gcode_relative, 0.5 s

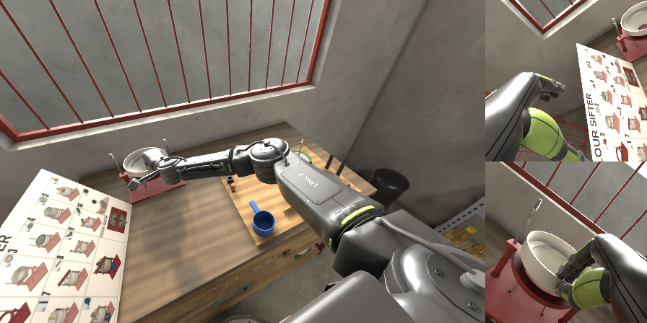R 696 64 158, 48 20 -86, 83 21 51, 0, tips 15 39 124, 23 52 126, 6 53 125, -10 43 56, -22 42 51. L 375 345 415, 1 0 -100, -98 -17 -1, 96, tips 15 12 123, 21 -106 124, 4 -106 125, -13 -107 122, -28 -104 102. Base. Head -26 42. Camera 99 -34 642, 67 -33 -67, -44 -90 0

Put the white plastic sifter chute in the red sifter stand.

T1 G91 G1 X5.3 Y0.8 Z-13.3 A0.3 B-0.1 C0.0 S0.1
T1 M100 (thumb) -1.2 0.0 0.0
